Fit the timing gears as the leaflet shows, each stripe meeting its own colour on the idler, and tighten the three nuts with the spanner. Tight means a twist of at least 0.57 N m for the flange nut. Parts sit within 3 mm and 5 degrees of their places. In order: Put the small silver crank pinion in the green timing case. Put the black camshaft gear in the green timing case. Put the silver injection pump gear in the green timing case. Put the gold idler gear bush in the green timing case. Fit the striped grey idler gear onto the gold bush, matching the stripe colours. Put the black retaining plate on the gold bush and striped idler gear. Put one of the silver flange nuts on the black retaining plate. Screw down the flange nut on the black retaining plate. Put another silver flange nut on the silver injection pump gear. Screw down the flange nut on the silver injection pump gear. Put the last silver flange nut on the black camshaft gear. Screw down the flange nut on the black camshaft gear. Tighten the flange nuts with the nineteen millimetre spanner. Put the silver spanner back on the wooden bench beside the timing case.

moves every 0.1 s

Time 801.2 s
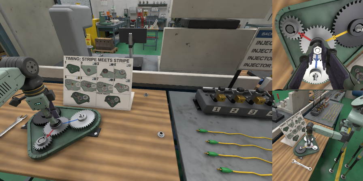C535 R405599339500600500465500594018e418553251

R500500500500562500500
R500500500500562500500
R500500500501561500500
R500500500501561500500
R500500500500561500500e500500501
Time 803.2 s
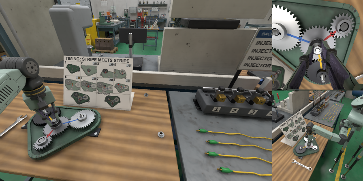C535 R405600339500600500424500435018e416561252

R500500500500524500500
R500500500500515500515
R500500500500507500508
hold
hold
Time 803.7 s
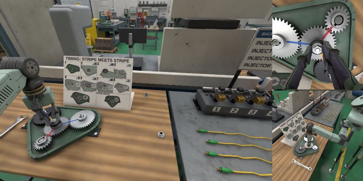C535 R405600339500600500413500451027e415562252

R500500500500496500500e502493498
R500500500500475500500e505480495
R499500500500452500500
R500499500500441500500
R500500500500438500500
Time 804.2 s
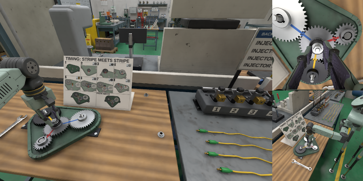C535 R405600339500600500464500407026e417555251

R500500500500438500500
R500500500500438500500e503493498
R500500500500437500500
R500500500500438500500
R500499500500438500500e503491499
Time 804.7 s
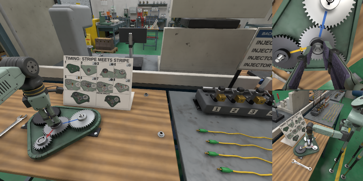C535 R405599339500600500568500427026e419550251

R500500500500438500500e501496499
R500500500500438500500e499503499
R500500500500437500500
R500500500500437500500e499502500
R499500500500439500500e499502500
